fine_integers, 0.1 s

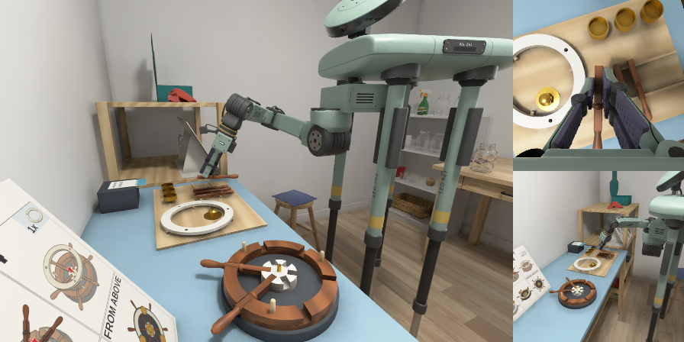R 646 -25 918, 48 -2 -88, -3 -100 0, 11. Base. Camera 577 770 1144, -13 -95 -28, -99 13 0
64568,-2488,91753,30349,-469,7686,1095,0,0,0

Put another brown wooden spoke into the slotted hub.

62364,3912,91777,29838,-3221,7420,611,-12,-8,0
